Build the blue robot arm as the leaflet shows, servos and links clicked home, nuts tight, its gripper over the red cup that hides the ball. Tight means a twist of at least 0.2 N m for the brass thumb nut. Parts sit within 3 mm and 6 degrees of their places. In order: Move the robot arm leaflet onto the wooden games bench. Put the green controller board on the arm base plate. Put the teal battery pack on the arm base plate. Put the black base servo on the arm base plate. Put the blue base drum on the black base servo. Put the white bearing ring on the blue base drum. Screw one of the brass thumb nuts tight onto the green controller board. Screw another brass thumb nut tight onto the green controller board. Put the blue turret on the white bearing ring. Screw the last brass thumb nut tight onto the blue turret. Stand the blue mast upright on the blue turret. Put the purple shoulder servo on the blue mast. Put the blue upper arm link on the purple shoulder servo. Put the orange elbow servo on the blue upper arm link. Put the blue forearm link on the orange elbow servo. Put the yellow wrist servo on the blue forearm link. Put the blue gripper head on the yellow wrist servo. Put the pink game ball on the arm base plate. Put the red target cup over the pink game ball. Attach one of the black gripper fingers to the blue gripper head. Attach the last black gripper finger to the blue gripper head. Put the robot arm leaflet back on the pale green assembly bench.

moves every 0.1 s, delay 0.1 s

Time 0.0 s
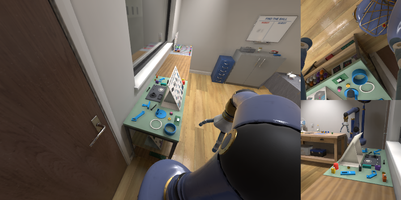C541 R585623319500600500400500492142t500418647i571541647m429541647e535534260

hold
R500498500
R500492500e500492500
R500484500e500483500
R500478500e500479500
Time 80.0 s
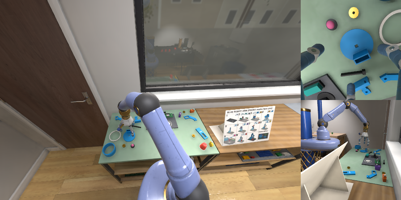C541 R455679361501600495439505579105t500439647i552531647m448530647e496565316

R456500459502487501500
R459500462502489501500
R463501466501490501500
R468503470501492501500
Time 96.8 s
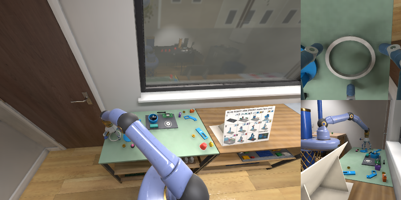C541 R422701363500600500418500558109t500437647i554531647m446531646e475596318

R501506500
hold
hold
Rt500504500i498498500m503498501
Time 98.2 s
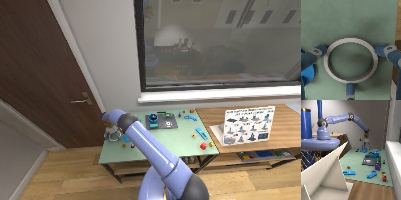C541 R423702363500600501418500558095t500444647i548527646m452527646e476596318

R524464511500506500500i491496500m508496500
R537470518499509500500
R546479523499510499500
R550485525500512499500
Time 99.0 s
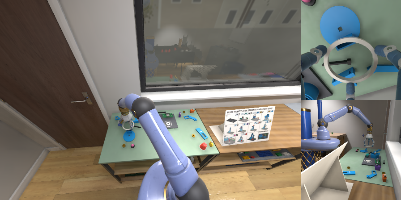C541 R455682379499600501437499578094t500444647i548527646m452527646e494575323

R552492526500514500500
R552492525500513500500
R552492525500513499500
R551494525500512499500
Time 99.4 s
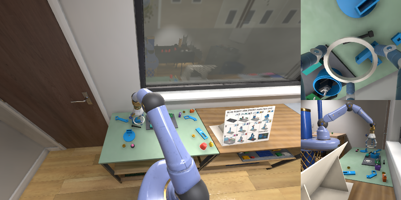C541 R477679391499600500454500589094t500444647i549526646m452527646e504573327

R548497523500510499500
R542502521500509500500
R536507518500507500500m507495500
R527512514501505500500
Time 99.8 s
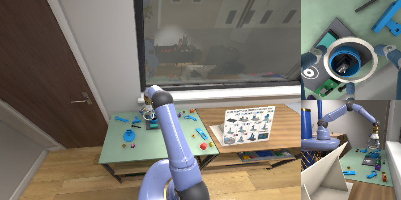C541 R498678401500600500469500595094t500444647i549526646m452527646e513575332

R519517509501504499500
R509518504
R502515501
R500508500
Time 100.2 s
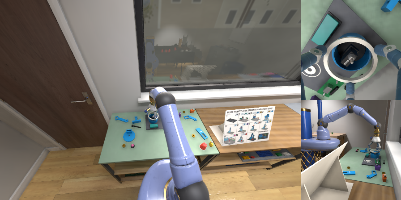C541 R507685405501600500475500597094t500444647i548526646m452526646e517580336

R500503500
hold
R500499500500500501500
hold
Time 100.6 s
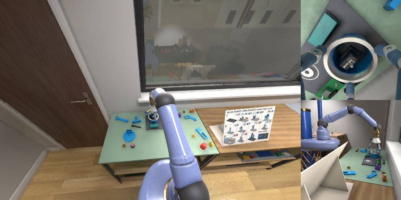C541 R507687405501600500475500597094t500444647i548526646m452526646e517581337

hold
R499503501
R499505502
hold
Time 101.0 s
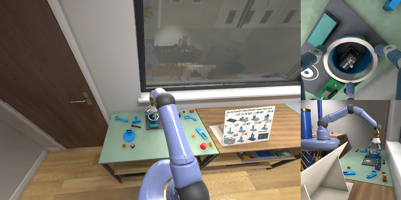C541 R507687406500600500475500597094t500444647i548526646m452526646e517582337

R500501500
hold
hold
R500501500
R501502499
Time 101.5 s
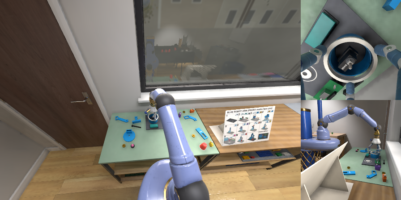C541 R507688406500600500475500597094t500444647i548526646m452526646e517582337

hold
R500500500
Rt500505500i492494500m506495500
hold
hold
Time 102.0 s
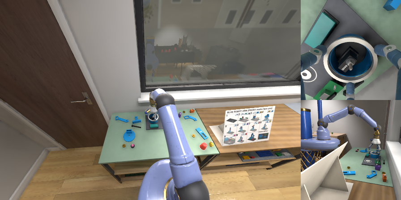C541 R507689406500600500475500597094t500444647i548526646m452526646e517583337

R500501500
R500503500
R500504500
R501504500
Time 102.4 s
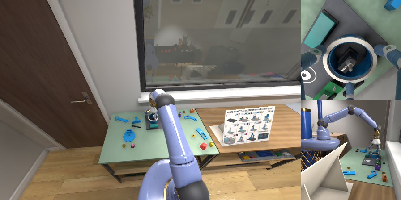C541 R507690406500600500475500597094t500443647i548526646m451525646e517583338

R501504500
R500504500
R500500500
hold
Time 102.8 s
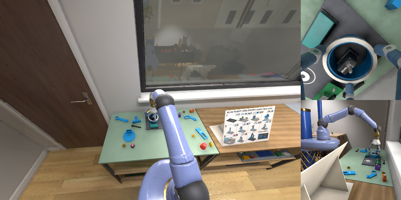C541 R507691406500600501475499597095t500443647i548525646m451525646e517584338

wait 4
Rt500505500i494496500m505497501
Rt500502500i497498500m502499500
Rt500499500i501500500m499500500
Rt500499500i501501500
R500500499500500501500t500498500i502501500m499501500
Rt500498500i502501500m498501500
Rt500496500i504502500m496503500
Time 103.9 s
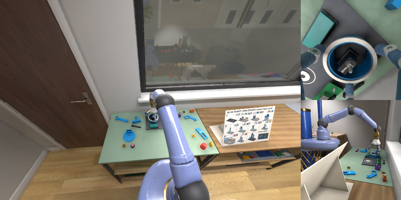C541 R507691406499600500475499597098t500441647i550527646m450526646e517583338

Rt500496500i505504500m495504500
Rm497504500
Ri502503500
Rm500502500
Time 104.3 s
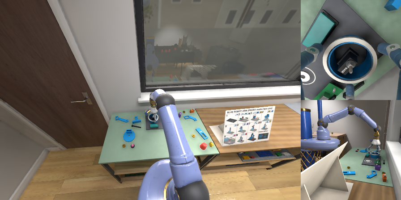C541 R507691406499600500475499597109t500437647i555530646m446530646e517583338

Ri500501500
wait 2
R500491500
R500482500
R501479500
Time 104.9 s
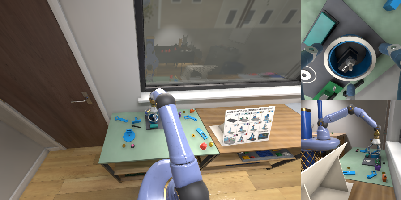C541 R507688406499600501475499597110t500437647i555531647m446531646e517582337

R500481500
R500488500
hold
hold
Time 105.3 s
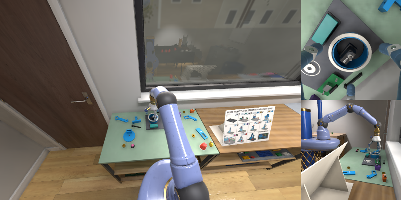C541 R507681406499600501475499597110t500437647i555531647m446531646e518578336

hold
hold
R493496492500497500500t500503500i497499500m503498500
R484493482500493500500t500509500i492496500m508496500
R473495471500486499500t500512500i489494500m511494500
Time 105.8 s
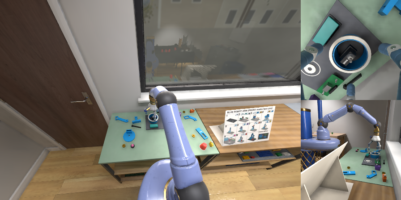C541 R505681403499600500472499596106t500439647i553531646m447530646e517577334

R465499463500480499500i489494500m511494500
R460501458500475500500t500505500i490494500m511494500
R459502455500471500500t500504500i490494500m510494500
R458503454499468500500t500505500i490494500m510494500
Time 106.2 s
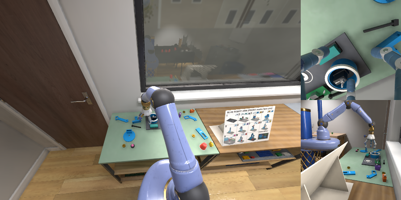C541 R489680387499600501443499582079t500449647i540523647m461523646e512568327

R458503455499467500500t500508500i490494500m510494500
R458503455499467500500t500512500i490494500m510494500
R458503455499467500500t500512500i490494500m509494500
R458503455499468500500t500512500i496497500m504497500
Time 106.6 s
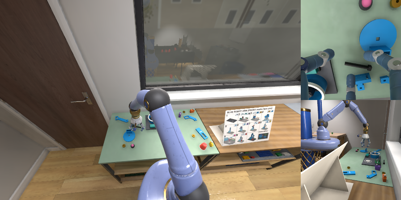C541 R471682367499600500410499544053t500461647i528516647m473516647e506563320

R461503457499472500500t500511500i496497500m504498500
R464503461500476500500t500503499i495497499m505498499
R468504466500480500500t500502500i498499500m502499500
R474507472499485500500t500502499i498499499m501499499
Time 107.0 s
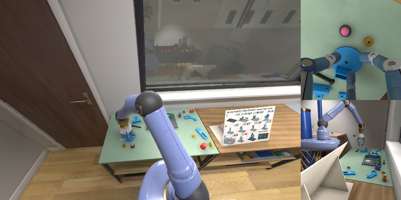C541 R454683349500600500400500505037t500471646i522513646m478513646e499562314

R480510478499490501500t500507498i495498498m504497498
R488513487500495501500t500501500i500501500m499500500
R496513496t500501500i497499500m503498500
R500509500t500499501i503501501m497502501
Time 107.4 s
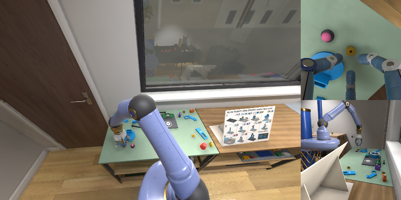C541 R447688341500600500400500491032t500474646i520512645m480511645e493564312

hold
R500500500500500500500
Rm499501501
R500501500
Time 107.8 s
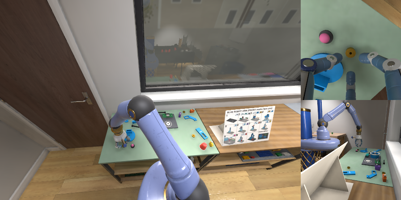C541 R447690341500600500400500491036t500474646i522512646m477513646e492566313

R500510501
R500520501
R500524500
R500523500
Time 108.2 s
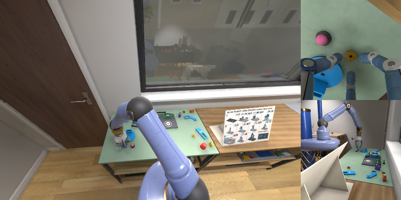C541 R447696341500600500400500492036t500474646i522513646m477513647e491569314

R500517500
R500512500
R500506500
hold
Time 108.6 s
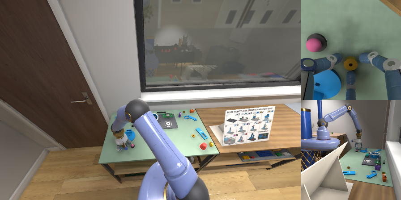C541 R447703341500600500400500492036t500474646i522513646m477513647e488574317

hold
Rt500502501i498499501m503498500
Rt500508501i494497501m508496500
Rt500512500i490495500m510494500
Rt500504498i494497498m505497498
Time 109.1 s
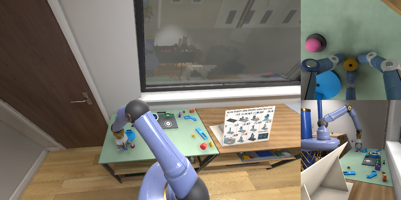C541 R447703342500600500400500492027t500479647i519511647m482511647e487574317

Rt500507496i490494495m509494495
Rt500509495i488493493m512493493
Ri489494495
hold
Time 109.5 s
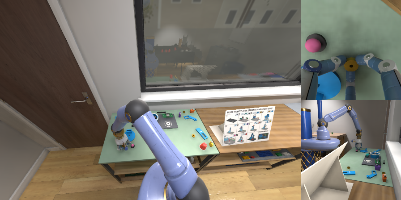C541 R447703341500600500400500492020t500482646i516509646m484508646e487574317

Rt500508497
hold
hold
R501487501
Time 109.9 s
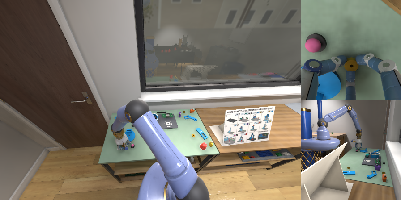C541 R447703342500600500400500492020t500482646i516509646m485509646e487574317

R504475503500501500500
R516473512500503500500
R529477524499505500500
R538481533499507500500
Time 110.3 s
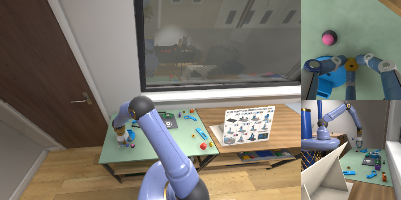C541 R451694346499600500400499495020t500482646i516509646m485509646e492569316

R542485536500508500500
R544488536500509500500
R544489537500510500500
R545490539500511500500
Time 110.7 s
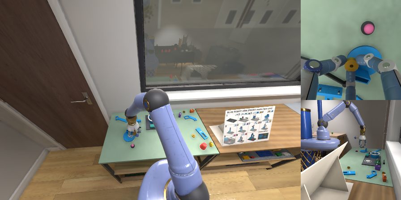C541 R470687361499600500400499507020t500482646i516509646m485509646e505564320

R545491538500512500500
R544492537500512500500
R544494538500511500500
R545497539500511500500
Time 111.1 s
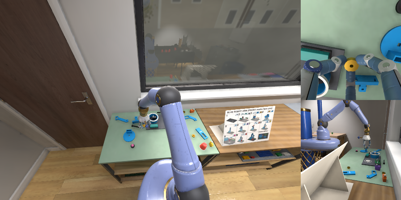C541 R489683378498600500403499525020t500482646i516509646m485509646e517564325

R545498539500512500500
R545499538501511500500i489493495m512495495
R545501538501511500500
R543502536500510500500
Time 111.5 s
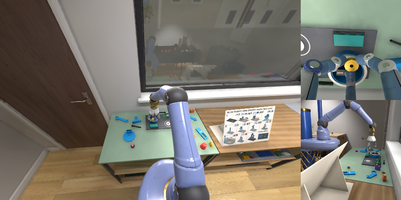C541 R509683395498600500409499541020t500482646i516509646m485509646e527570332

R542503535500509500500
R538503531501507500500
R533504527501506500500
R526507523501504500500
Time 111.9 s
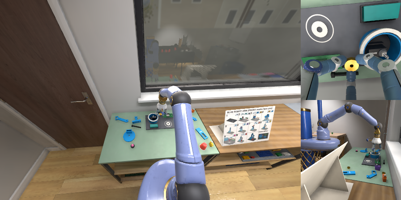C541 R526684409498600499415499552020t500482646i517508647m485509646e535580339

R520510518501503499500
R512512510501502499500i488495494m511494495
R504513503
R500508501
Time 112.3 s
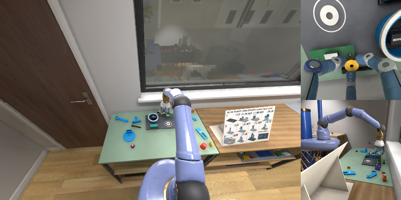C541 R534689415498600500417499555020t500483646i516509647m485509646e538589343

hold
hold
hold
R501504498502500500500
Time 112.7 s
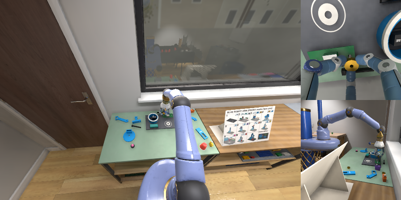C541 R534690416499600500417499555020t500483646i516509646m485509647e538591343

R502507497503500501500
R501504498
hold
R500500500
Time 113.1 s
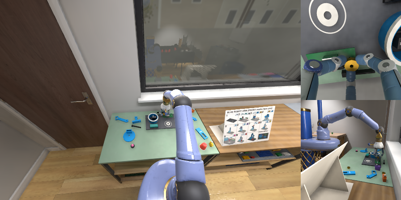C541 R534692415498600503417497555020t500483646i516509646m485509647e539589343

hold
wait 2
R500501500t500507497i488495494m512493494
R501502500500500499500
hold
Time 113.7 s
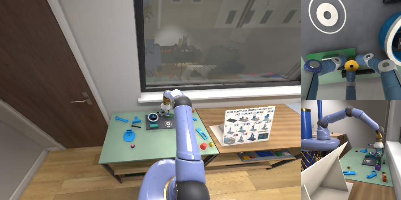C541 R534692415498600503417497555020t500483646i516509646m485509647e539590343

R500500500
hold
hold
R500501500
R500502500
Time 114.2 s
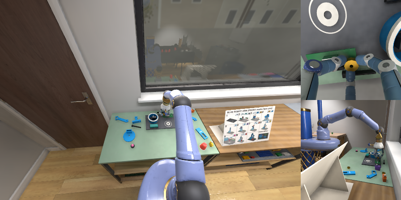C541 R534693415499600503417497555020t500482646i516509646m484508647e539590343

R500504500
R500505500m513495494
R500499500
hold
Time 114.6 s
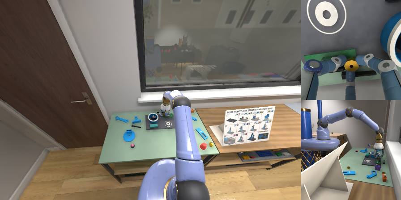C541 R534695415499600503417497555020t500483646i515509646m484508647e539591343

hold
hold
hold
hold
R500498499t500506498i489493495
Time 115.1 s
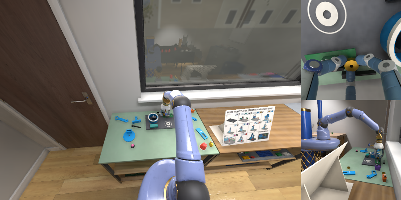C541 R534694415499600503417497555020t500483646i516509646m484509647e539591343

R500496499
hold
hold
hold
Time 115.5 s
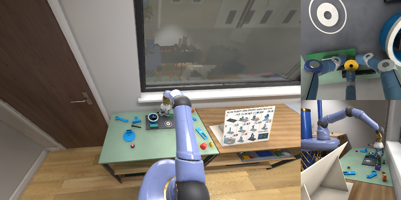C541 R534693415499600503417497555020t500482647i516508646m485509646e539590343

R500500500
R500502500
R500504500t500508497i488495494
R500504500
R500500500
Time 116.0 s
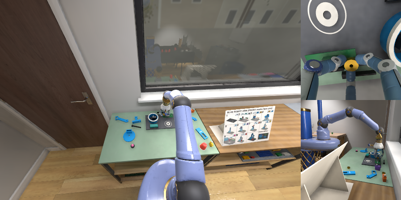C541 R534694415499600503417497555020t500482647i516508646m485508646e539590343

R500499500
hold
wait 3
R500498500501500500500
R500496500501500501500
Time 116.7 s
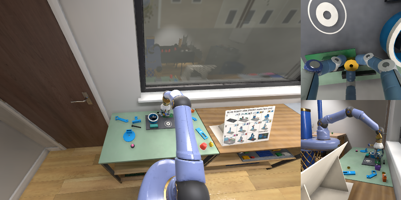C541 R534693415499600503417497555020t500482647i516508646m485509646e539590343

hold
R500498500
hold
hold
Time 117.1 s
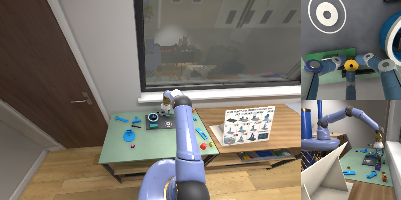C541 R534692415498600503417496555020t500482647i516508646m485509646e539589342

R500500500i488496495m512494494
R500502500
R500504500
R500505500
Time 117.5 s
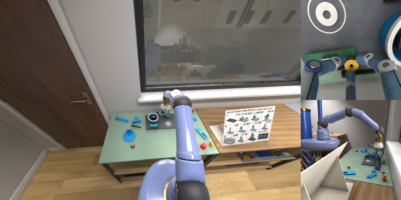C541 R534693415498600503417496555020t500482647i516509647m485508646e539589343

R500505499
R500505499
R500505499t500506497i489495495m511495494
R500505499t500507497i489494494m513494493
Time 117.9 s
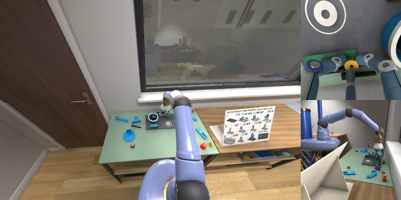C541 R534695415498600504417496555020t500483646i515510646m484509647e539591343

R500499500t500506497
R500498500
hold
R500499499
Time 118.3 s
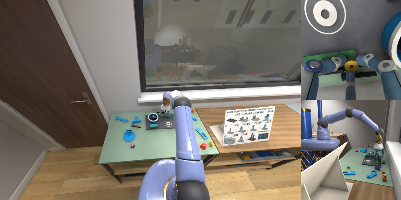C541 R534695415498600503417496555020t500483646i515510646m484509646e539591343

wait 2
R499499499500523501500m515494493
R499499499499546502500t499507497i488493494
R499499499498554502500
R500500499498554501500
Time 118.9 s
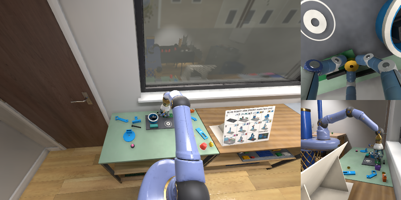C541 R534695415498600504440495580020t500483646i516509646m484510646e537591343

R500500499499555501500
R500499499499554502500i486497494m512489493
R501500499498554502500
R501500499498555501500i485499494m510487493
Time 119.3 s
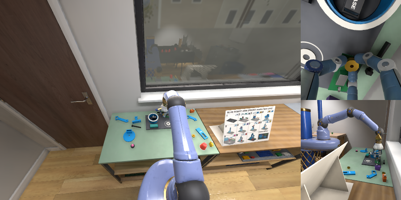C541 R534695415498600504517496598019t500484646i517506646m487513646e532591343

R500500499498555501500i484501494m508485494
R501501499499555502500i483503494m505482494
R501502498499555502500t500508497i483504494m502479495
R500502498498556502500
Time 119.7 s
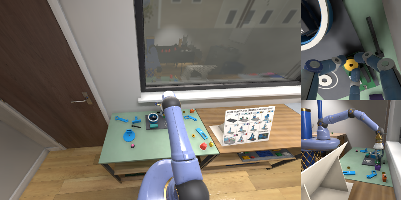C541 R534695415499600504584499554019t500482646i518505646m491514644e526592343

R501501498498555502500
R503501502497557502500t500507497i485490493m511494495
R505501506494560505500
R500504502498500501500t500506497m506503499 B500500500
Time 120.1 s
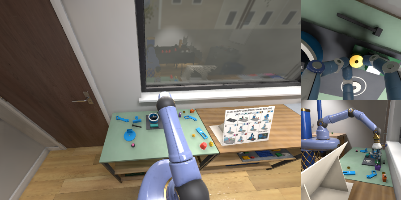C541 R534694416502599511599500487015t500488645i516519648m491498642e520590343

Rt500506497i487484492
Rt500507497i489484493
R500503502i488483492
hold
